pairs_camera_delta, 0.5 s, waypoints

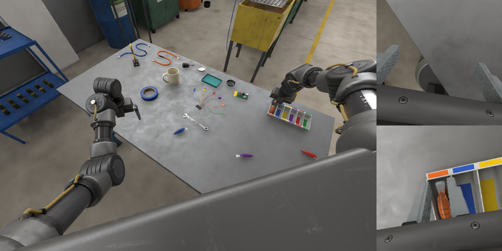R 526 -139 903, 18 24 95, 87 42 -27, 24. L -303 -29 744, 0 55 84, 97 -22 14, 110. Base. Camera 724, 0 -55 -84

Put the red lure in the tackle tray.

R: position x=+25 y=+47 z=-66 rotation rx=-3.3 ry=+9.8 rz=+20.4 grip=+15 | L: position x=+0 y=+0 z=+0 | base forward=+0 left=+0 turn_left=+0.0
